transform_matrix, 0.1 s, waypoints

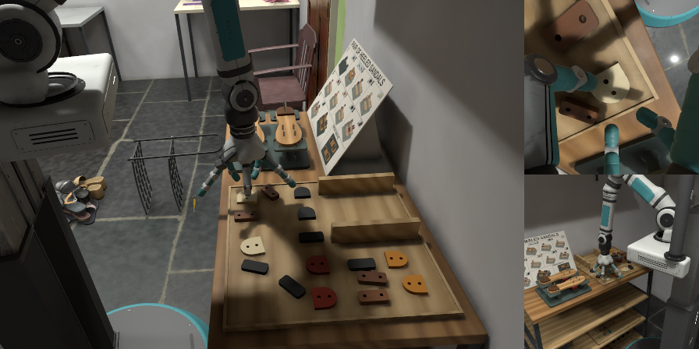R 431 56 849, 0 0 -100, 13 99 0, 59, tips 0 -37 139, 113 -37 129, 22 30 139, -22 30 139, -113 -36 129. Base. Camera 297 -762 1442, 17 81 -56, 97 -24 -4
matrix: -0.992 0.129 -0.005 0.431 0.128 0.992 0.003 0.056 0.005 0.003 -1.000 0.849; gripper: 0.059; thumb: 0.000 -0.037 0.139; index: 0.113 -0.037 0.129; middle: 0.022 0.030 0.139; ring: -0.022 0.030 0.139; little: -0.113 -0.036 0.129
base: 0.000 0.000 0.000

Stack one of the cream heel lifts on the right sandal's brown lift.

matrix: -0.991 0.132 -0.003 0.430 0.132 0.991 -0.003 0.053 0.002 -0.003 -1.000 0.841; gripper: 0.058; middle: 0.022 0.031 0.139; ring: -0.021 0.030 0.140
